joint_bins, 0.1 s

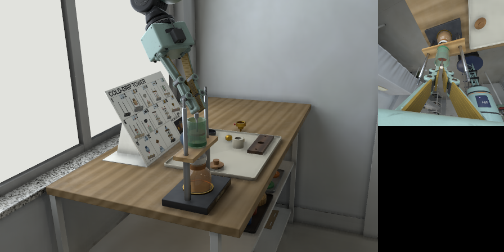R joints -8 66 51 19 93 29, 892 231 280, -52 25 -81, -43 -90 0, 11. Torso joints 235. Camera 482 1164 546, 40 -86 -31, -91 -41 -3

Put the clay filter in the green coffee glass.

128 129 128 128 126 127 9 128
